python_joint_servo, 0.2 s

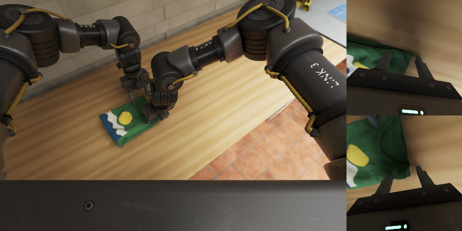R joints 90 -6 -117 97 -53 -14 -24, 449 72 29, 15 20 -97, 58 -81 -8, 63. L joints 87 13 -113 70 -69 15 4, 554 149 21, -18 -5 -98, 57 -82 -6, 63. Torso joints 742. Base. Head 0 60. Camera 116 0 620, 50 0 -87, 0 -100 0
right.servo_j([1.575, -0.111, -2.045, 1.689, -0.925, -0.243, -0.414])
right.gripper.move(0.063)
left.servo_j([1.513, 0.219, -1.975, 1.219, -1.209, 0.269, 0.066])
left.gripper.move(0.063)
torso.move(0.742)
base.move(0.000, 0.000, 0.000)
head.move(0.000, 1.052)

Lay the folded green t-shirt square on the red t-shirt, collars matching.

right.servo_j([1.560, -0.105, -2.049, 1.683, -0.911, -0.247, -0.428])
left.servo_j([1.513, 0.187, -1.994, 1.182, -1.232, 0.279, 0.063])
left.gripper.move(0.064)
head.move(-0.003, 1.051)
